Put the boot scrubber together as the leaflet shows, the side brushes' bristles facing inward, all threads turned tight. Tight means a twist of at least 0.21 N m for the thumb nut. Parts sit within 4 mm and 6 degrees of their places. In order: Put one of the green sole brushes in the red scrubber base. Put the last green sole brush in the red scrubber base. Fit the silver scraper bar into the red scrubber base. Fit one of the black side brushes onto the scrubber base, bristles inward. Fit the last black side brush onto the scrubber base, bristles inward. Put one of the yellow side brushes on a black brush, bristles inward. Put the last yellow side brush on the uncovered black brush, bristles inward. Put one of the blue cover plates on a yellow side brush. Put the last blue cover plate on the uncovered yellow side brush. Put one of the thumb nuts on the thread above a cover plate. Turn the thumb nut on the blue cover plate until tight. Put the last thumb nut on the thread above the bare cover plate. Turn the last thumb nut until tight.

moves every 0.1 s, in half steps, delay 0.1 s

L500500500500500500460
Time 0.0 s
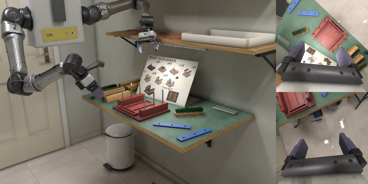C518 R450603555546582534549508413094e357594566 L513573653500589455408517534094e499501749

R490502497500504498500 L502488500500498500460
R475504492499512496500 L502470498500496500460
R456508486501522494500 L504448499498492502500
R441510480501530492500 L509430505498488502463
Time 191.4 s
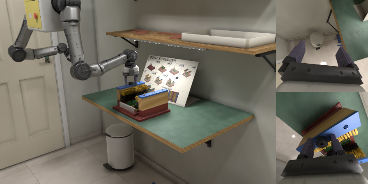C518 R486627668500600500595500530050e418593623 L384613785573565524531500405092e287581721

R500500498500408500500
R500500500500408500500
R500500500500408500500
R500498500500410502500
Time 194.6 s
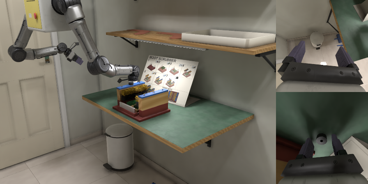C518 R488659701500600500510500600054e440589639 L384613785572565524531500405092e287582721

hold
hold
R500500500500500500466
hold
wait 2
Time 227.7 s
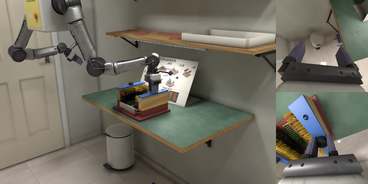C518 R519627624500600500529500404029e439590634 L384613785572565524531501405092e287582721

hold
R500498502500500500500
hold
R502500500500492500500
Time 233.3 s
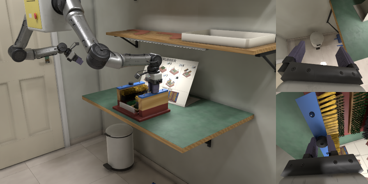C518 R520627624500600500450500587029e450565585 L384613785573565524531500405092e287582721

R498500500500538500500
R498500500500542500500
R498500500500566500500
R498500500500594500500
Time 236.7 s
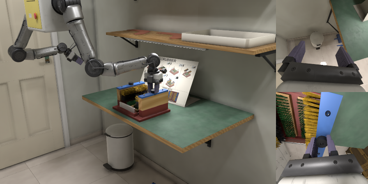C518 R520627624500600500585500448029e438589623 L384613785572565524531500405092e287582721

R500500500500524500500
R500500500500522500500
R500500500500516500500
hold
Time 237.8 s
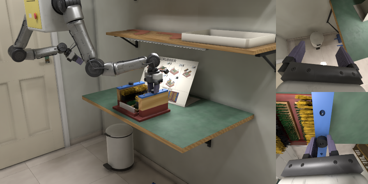C518 R520627624500600500576500435035e438589626 L384613785572565524531500405092e287582721

hold
hold
R500498500
R496482499500502500500
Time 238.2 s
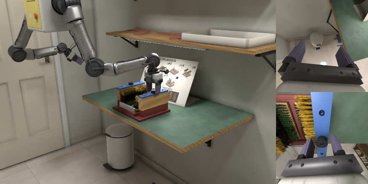C518 R520627624500600500575500434050e438589626 L384613785572565524531500405092e287582721

R489464492500504500500
R470458476500510500500
R448460459500516500500e459510480
R430468447500522500500e444512476
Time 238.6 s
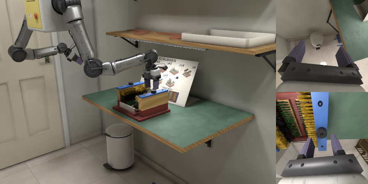C518 R515619621500600500572500430050e436590625 L384613785573565524531500405092e287582721

R425474442500524502500e441512480
R425476442500524502500e441510484
R425476442500524500500e443508486
R427476444500524500500e441502472
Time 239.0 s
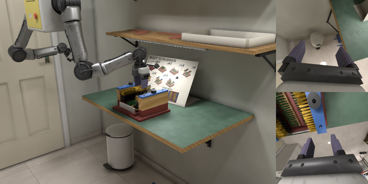C518 R500613609500600500559500419050e424592621 L384613785573565524531500405092e287582721

R434480451500520502500e442492446
R452484460500516502500e451488440
R468488472500510500500e465490456
R484494488500506500500e483494480
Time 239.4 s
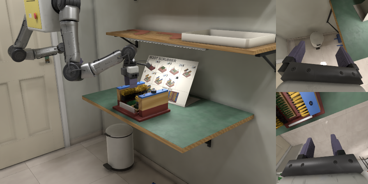C518 R487609599500600500547500412050e412591612 L384613785572565524531500405092e287582722

hold
hold
hold
hold
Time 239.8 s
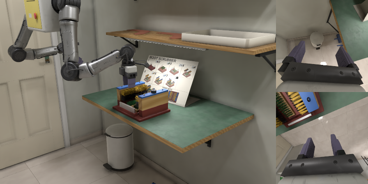C518 R486609598500600500545500411050e410590609 L384613785572565524531500405092e287582721

hold
hold
hold
hold
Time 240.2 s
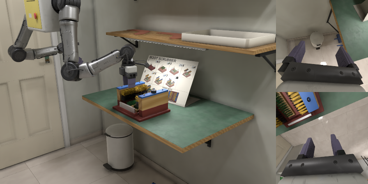C518 R486609598500600500545500411050e410590609 L384613785572565524531500405092e287582721

hold
hold
hold
hold
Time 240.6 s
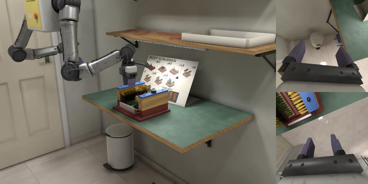C518 R486609598500600500545500411050e410590609 L384613785572565524531500405092e287582721

done
